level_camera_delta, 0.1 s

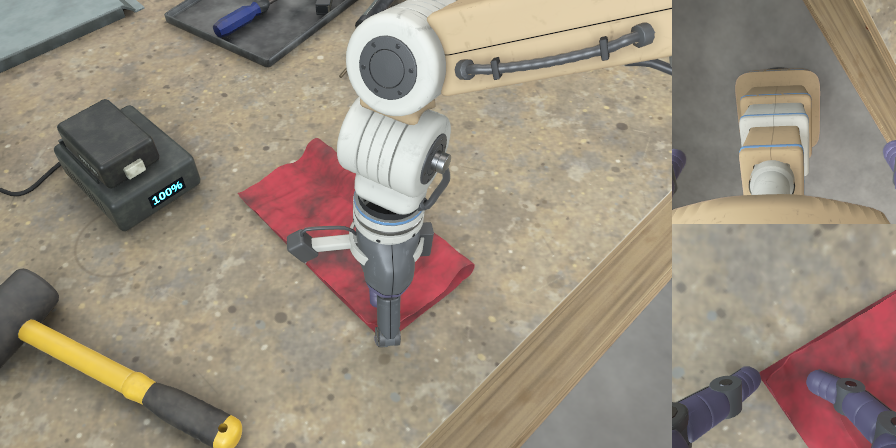R 3 570 362, -7 100 -1, -8 0 100, 30, tips 0 -24 146, 0 23 147. L 284 236 144, 0 100 0, -18 0 98, 126, tips 0 75 146, 0 -74 147. Camera 594, -6 76 65, 100 7 0

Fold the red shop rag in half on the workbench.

R500500500500500500501t500499500i500500500 L500500500500500500500
